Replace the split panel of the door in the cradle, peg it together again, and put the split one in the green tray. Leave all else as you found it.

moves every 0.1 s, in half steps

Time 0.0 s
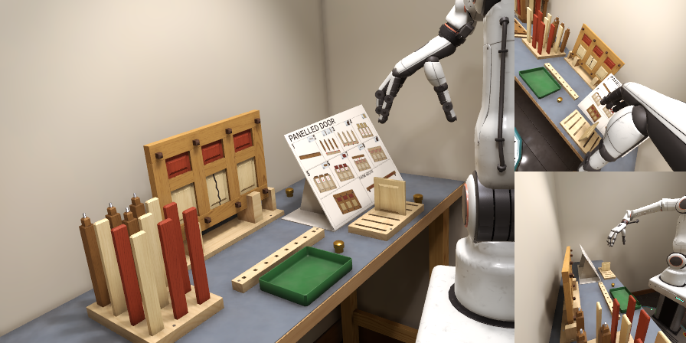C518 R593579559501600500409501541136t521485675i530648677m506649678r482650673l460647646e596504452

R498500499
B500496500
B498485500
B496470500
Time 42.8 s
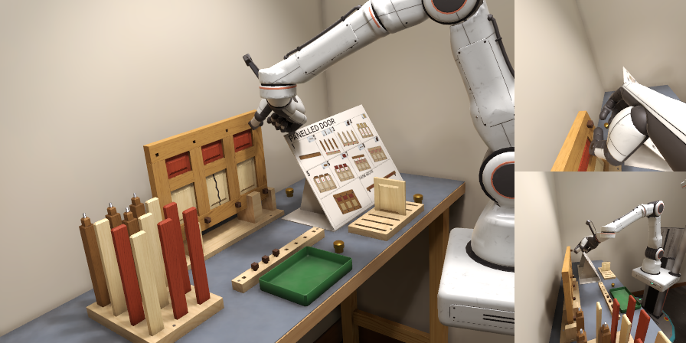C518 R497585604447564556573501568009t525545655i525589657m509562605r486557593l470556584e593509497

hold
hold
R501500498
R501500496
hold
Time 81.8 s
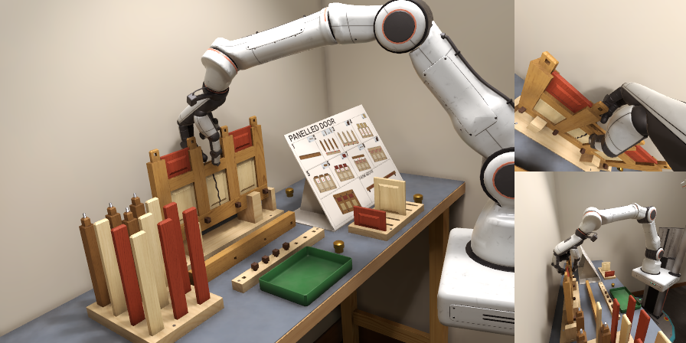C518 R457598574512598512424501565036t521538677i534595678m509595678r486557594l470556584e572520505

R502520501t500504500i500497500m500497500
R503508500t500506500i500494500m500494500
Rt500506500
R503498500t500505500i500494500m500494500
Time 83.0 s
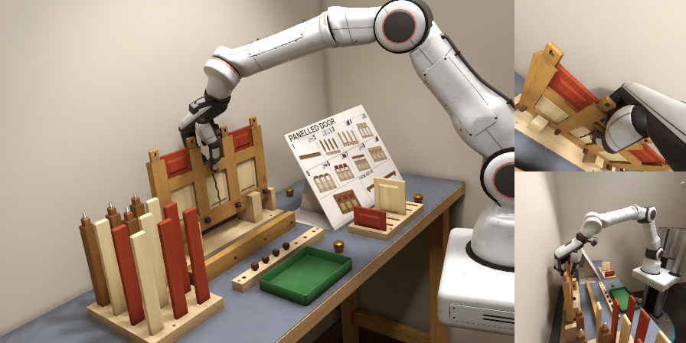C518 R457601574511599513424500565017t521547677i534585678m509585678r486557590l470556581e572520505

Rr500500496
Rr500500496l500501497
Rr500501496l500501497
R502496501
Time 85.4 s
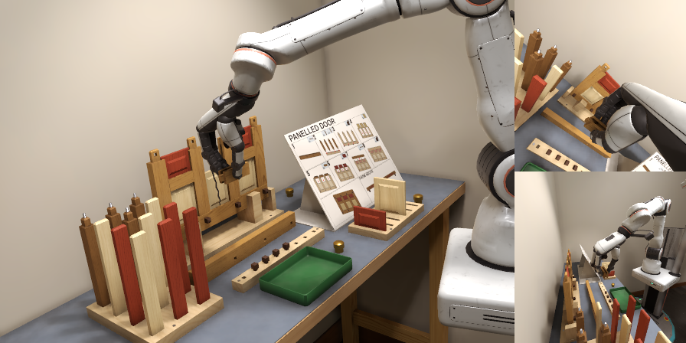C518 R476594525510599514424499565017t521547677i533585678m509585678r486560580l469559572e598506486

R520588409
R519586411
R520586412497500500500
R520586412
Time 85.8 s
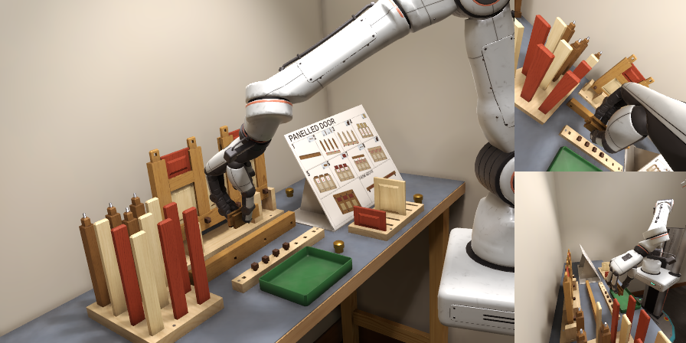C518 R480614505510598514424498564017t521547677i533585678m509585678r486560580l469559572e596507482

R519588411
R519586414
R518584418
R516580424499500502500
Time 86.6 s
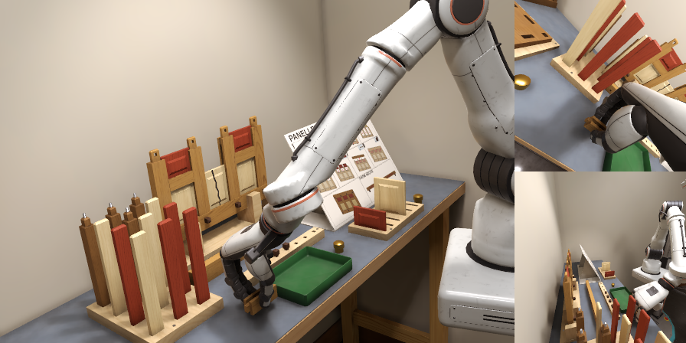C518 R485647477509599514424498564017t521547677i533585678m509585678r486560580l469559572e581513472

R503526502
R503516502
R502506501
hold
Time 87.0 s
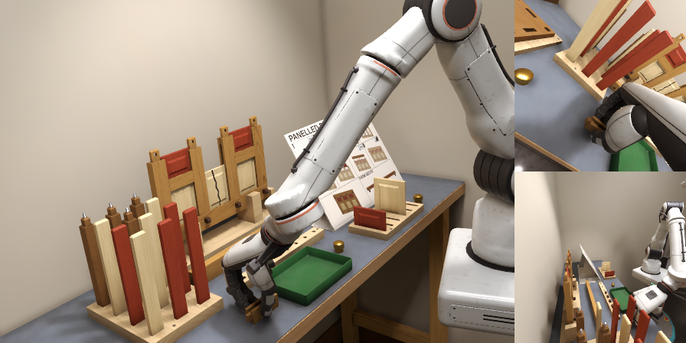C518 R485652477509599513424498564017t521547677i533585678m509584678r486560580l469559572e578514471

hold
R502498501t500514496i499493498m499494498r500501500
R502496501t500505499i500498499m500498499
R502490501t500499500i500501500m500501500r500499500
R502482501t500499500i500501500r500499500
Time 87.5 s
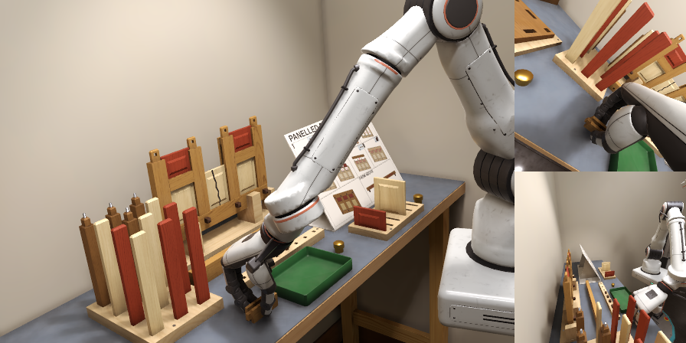C518 R485650477509599514423498564020t521545677i533586678m509586678r486560580l469559573e579514472

R502460504t500498500i500502500m500501500
R501438508t500501500i499500500m500499500
R498422532t500498500i500502500m500502500
R496420560501500498500
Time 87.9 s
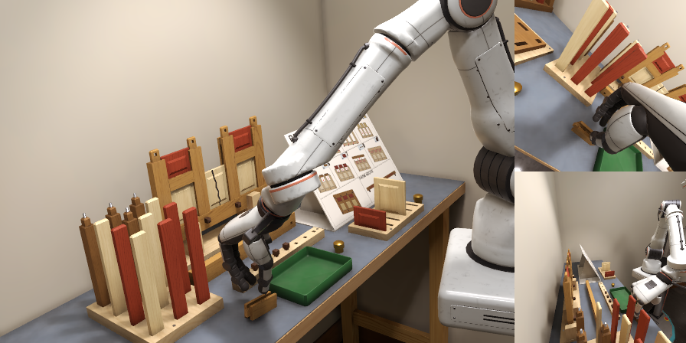C518 R485637482509599514423498564022t521544677i533587678m509587678r486559580l469559573e586510475

R494422589502500497500t500499500i500503500m500503500r500500505l501497503
R493422603502500497500i500501500r500499505l500498504
R491420609502500497500r500498510l501498508
R490420611502500497500l500500505
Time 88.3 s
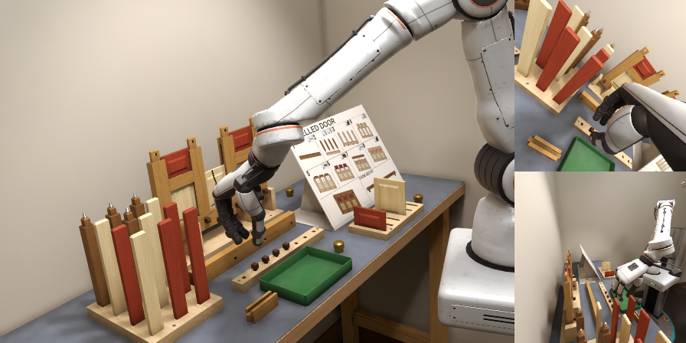C518 R483620504512598515423500564025t521543677i533589678m509589678r486558588l469557579e595507481

R490422611504500498500r500499506l501500503
R492424608504500498500l500500502
R491422609504502498500r500500503l500500502
R491422609504502498500l500500502
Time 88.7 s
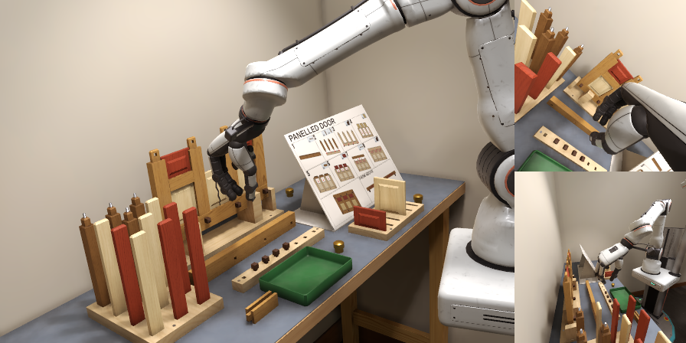C518 R481603528514598516424500565025t521543677i533589678m509589678r486557593l469557582e598506485

R490424607504500498500l501500502
R488426607504500498500
R481434602504500498500l501499501
R471446596504500498500l500499501
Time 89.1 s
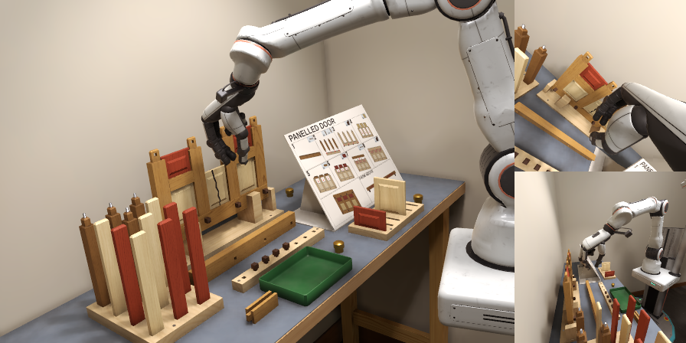C518 R477588551516597517424501565025t521543677i533589678m509589678r486557594l470556584e594507490

R457462588506500499500l500499501
R447480578
R438494570503500500500
R433504560503500500500
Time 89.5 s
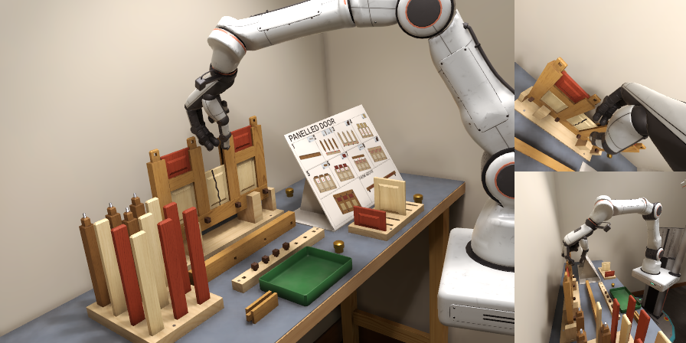C518 R465585568517597518424502565025t521543677i533589678m509589678r486557594l470555584e580514498

R444520545
R461534530
R481548515503500502500
R494558505
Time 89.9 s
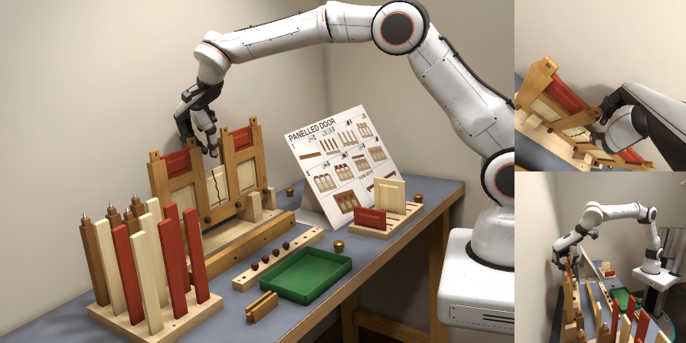C518 R457591574518597519424501565025t521543677i533589678m509589678r486557594l470555584e570521504

R500562500
R501558498
R502544497
R502526497t500504500i500496500m500497500
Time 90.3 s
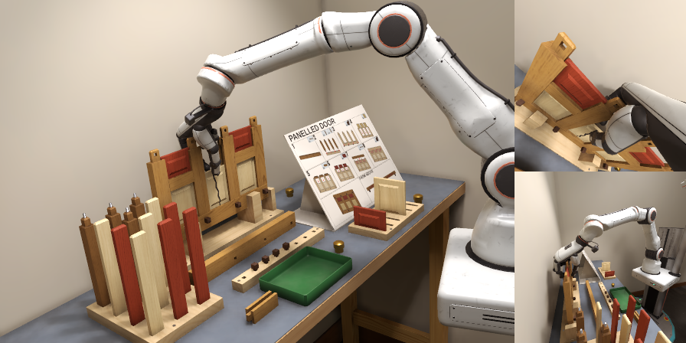C518 R457604574517597519424501565024t521543677i533589678m509589678r486557594l470555584e569522504

R503510500t500506500i500494500m500494500
Rt500506500i500494500
Rt500506500i500494500m500494500
Rt500505500i500494500m500494500
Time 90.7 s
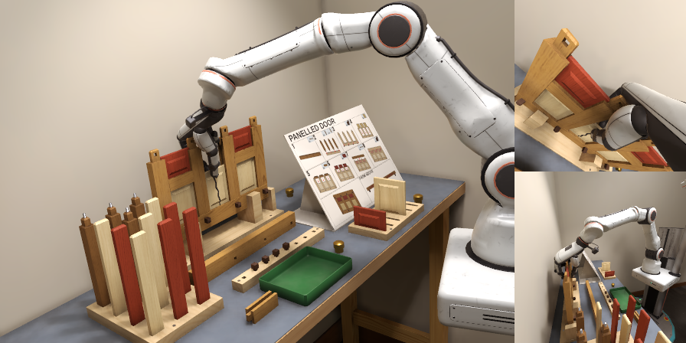C518 R457605574517597520424500565010t521550677i533581679m509582678r486557594l470555584e569522504

Rt500506500i500494500m500494500
Rt500500499i500493499m500494499
Rt500503499i500498499m500499499
Rt501511497i499496498m499497498r499500498l500500499
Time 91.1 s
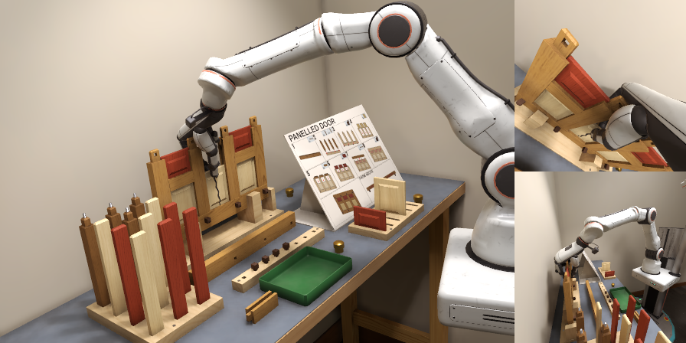C518 R457605574517597520424500565005t521551677i534577678m509577678r486557594l470555584e569522504

Rt502519494i499494497m499495497r500500496l501500496
Rt502522493i498491497m499492496r500500496l501501496
Rt502520493i498490496r500500496l501501496
Rm499491496r500500496l501501496
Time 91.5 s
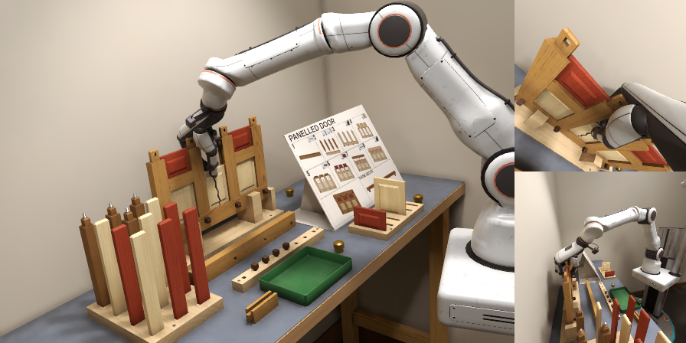C518 R457605574517597520424500565003t521554677i534577678m509578678r486557589l470556580e569522504

Rr500500496
Rr500501496l500501497
Rm500492496r500501496l500501497
R503496500
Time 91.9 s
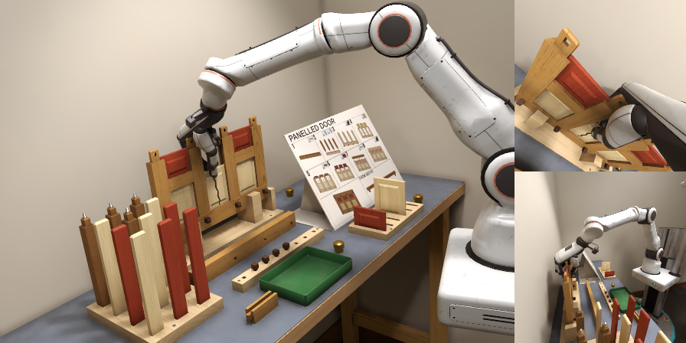C518 R457605574517597520424500565003t521553677i534577678m509577678r486558584l470558575e569522504

R503488500r499501496l500501497
R501476498
R500454500
R503434500r500502499l500501499
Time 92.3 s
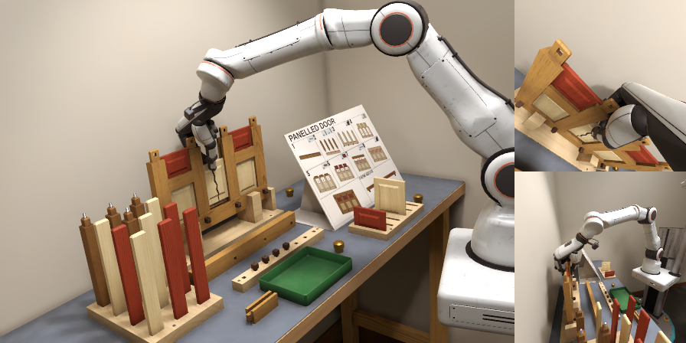C518 R457598574517597520424500565003t521554677i534577678m509577678r486558581l469559573e570521504

R503418500
R503412500
R501406498r499502499
R503406500
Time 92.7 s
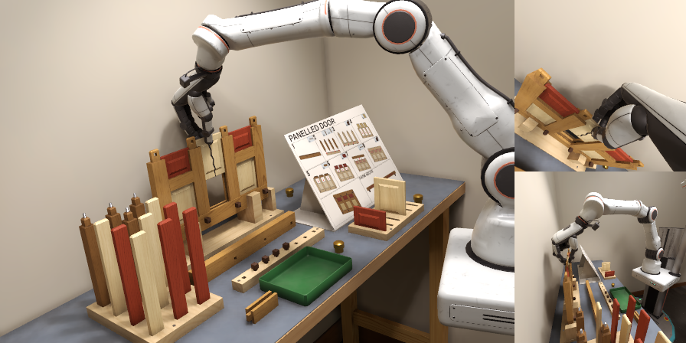C518 R457580574516597520424500565003t521554677i534577678m509578678r486561580l469560572e571520503

R503406500
R503406500
R501406498
R503410500
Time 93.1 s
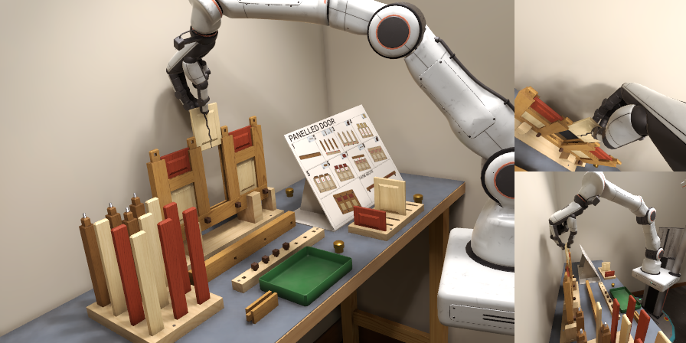C518 R457559574516597520424500565003t521554677i534577678m509578678r485561580l469560572e568522504

R508416496
R516424489
R532446472498504499500
R548470454498508499500
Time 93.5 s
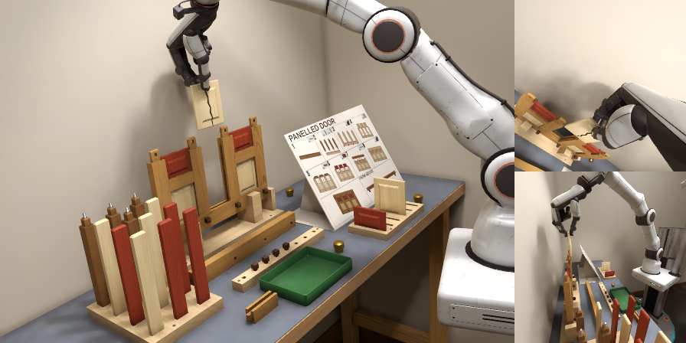C518 R460546571517597519425500566003t521554677i534577678m509578678r485561580l469560572e566524505

R564488434496522499500
R573502420491538498500
R568532416487550497500
R563562420485556496500
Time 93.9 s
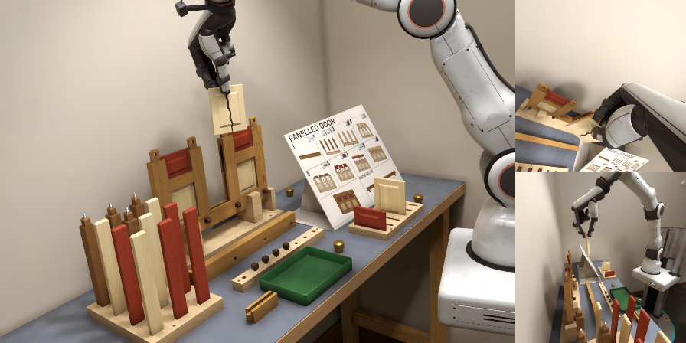C518 R476550552520598507447505585003t521554677i534577678m509578678r485561580l469560572e579514495

R555586426485558496500
R552594429485558496500
R551598428484558495500
R551598428484556495500
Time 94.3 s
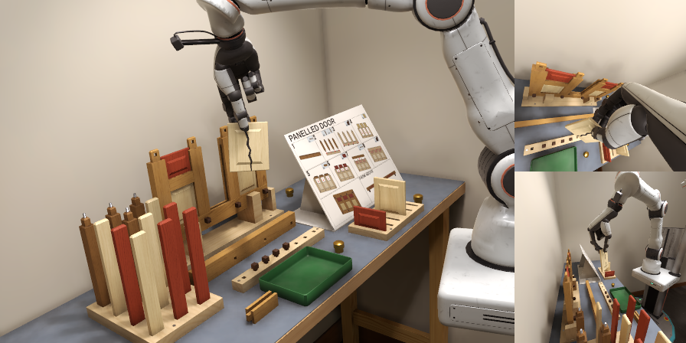C518 R487570535519597487487515598003t521554677i534577678m509578678r485561580l469560572e585511490

R551598431485556493500
R552600429484558495500
R551598431485556496500
R555600429485558496500
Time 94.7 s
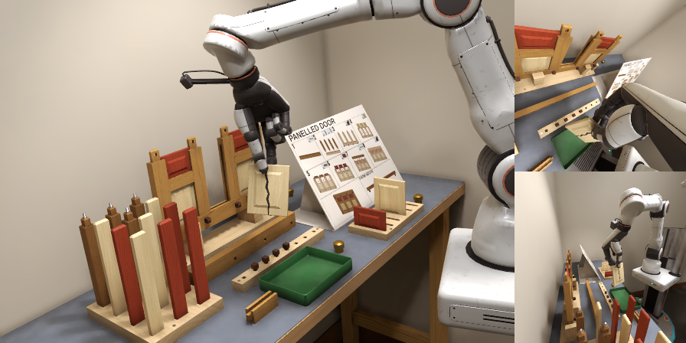C518 R497591519511595471529525592003t521554677i534577678m509578678r485561580l469560572e587510488

R553596432485554496500
R549594437485550496500
R538582451490540497500
R525568468493526499500
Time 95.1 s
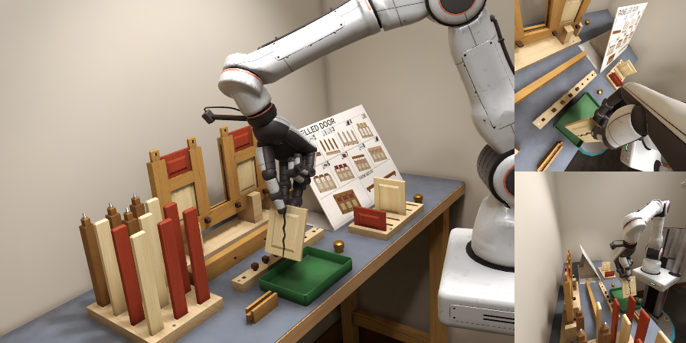C518 R505610506500592461558532575003t521554677i534577678m509578678r485561580l469560572e589509488

R514556485496512499500
R508544496497504498500
R503530500
R502516501
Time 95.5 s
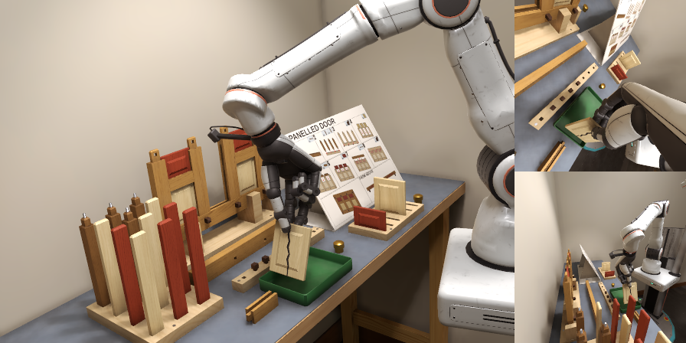C518 R506619504499591460561532573003t521554677i534577678m509578678r485561580l469560572e586510488

R502506501
hold
hold
hold
R503502502
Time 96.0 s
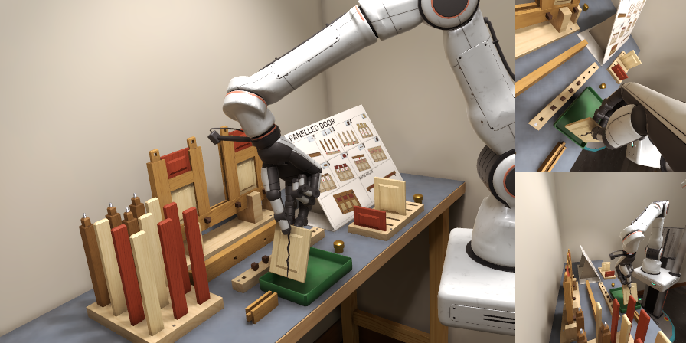C518 R506620505499592460561532573003t521554677i534577678m509578678r485561580l469560572e586510488

R503508502
R502518501
R502524501
R502530501500502503500
